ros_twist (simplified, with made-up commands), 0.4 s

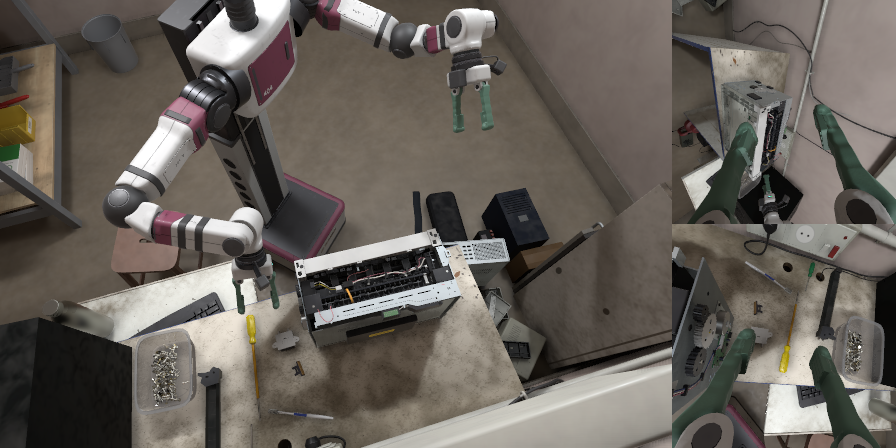R 361 -513 259, 30 -51 -81, -77 -63 11, 64. L 624 47 449, 50 -59 -63, 71 -14 69, 66. Camera 669 -622 1216, -23 36 -90, 87 49 -3

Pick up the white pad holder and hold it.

right_twist: {linear: {x: 0.041, y: -0.010, z: -0.169}, angular: {x: 0.16, y: -0.11, z: 0.13}}
right_gripper: {position: 0.064}
left_twist: {linear: {x: 0.091, y: -0.097, z: -0.020}, angular: {x: -0.24, y: 0.12, z: 0.35}}
left_gripper: {position: 0.066}
